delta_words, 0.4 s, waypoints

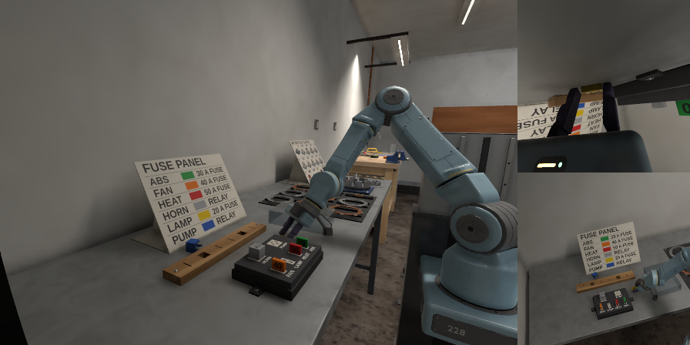R 96 308 714, -59 77 -24, 36 -1 -93, 35. Base. Camera 323, 0 16 99, 100 -2 0

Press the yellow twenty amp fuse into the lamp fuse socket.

R close 35 B500500500
